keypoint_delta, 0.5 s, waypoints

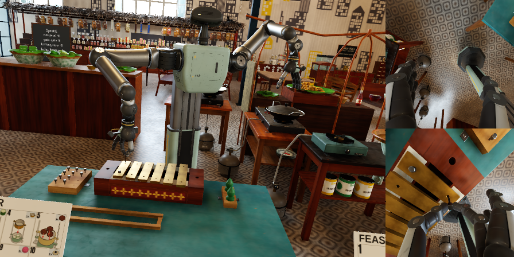R -284 558 1241, -7 100 6, -71 -9 70, 5, tips 0 -11 144, 23 78 145, 0 12 146, -23 78 145. L 591 212 1628, 0 100 0, -91 0 -42, 126, tips 0 76 145, 23 -74 147, 0 -74 147, -23 -74 147. Base. Camera 1517, 3 31 95, 100 -9 0

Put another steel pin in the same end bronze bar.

R500507500497499504505500497t500526484i500500500m500460472r500500500 L500500500 B500500500
